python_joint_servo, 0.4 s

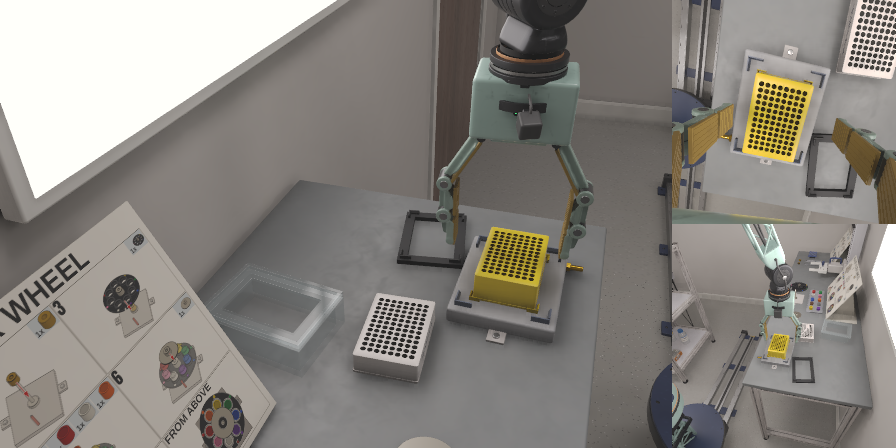R joints -37 38 120 0 22 122, 553 401 97, 0 0 -100, 100 9 0, 139. Torso joints 143. Camera 470 1151 601, 35 -76 -54, -92 -38 -5
arm.servo_j([-0.653, 0.668, 2.086, 0.003, 0.382, 2.129])
arm.gripper.move(0.139)
torso.move(0.143)

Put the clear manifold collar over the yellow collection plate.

arm.servo_j([-0.646, 0.706, 1.927, 0.008, 0.510, 1.832])
